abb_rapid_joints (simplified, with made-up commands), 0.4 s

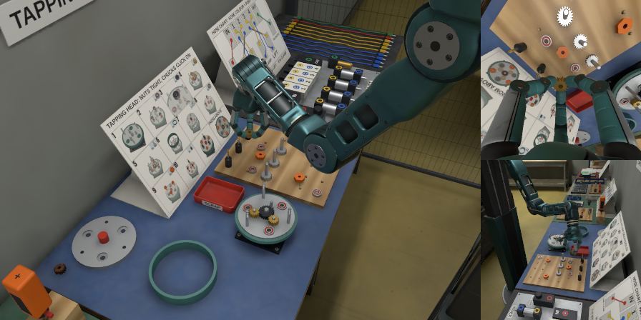R joints 11 22 86 -27 -78 -139, 537 -140 114, 1 0 -100, -59 81 -1, 17, tips 0 -17 152, 15 8 152, -14 8 152. Torso joints 827. Base. Camera -31 573 846, 47 -56 -68, -77 -64 -1
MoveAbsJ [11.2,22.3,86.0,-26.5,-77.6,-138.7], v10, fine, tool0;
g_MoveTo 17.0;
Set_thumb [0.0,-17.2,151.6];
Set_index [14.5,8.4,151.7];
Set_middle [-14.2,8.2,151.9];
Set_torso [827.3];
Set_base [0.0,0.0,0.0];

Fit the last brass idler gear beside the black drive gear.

MoveAbsJ [2.6,9.4,108.5,-33.5,-93.7,-130.3], v300, fine, tool0;
g_MoveTo 2.4;
Set_thumb [0.0,-6.4,146.2];
Set_index [-0.3,-0.5,143.0];
Set_middle [0.2,0.3,143.6];
Set_base [0.1,0.0,0.0];
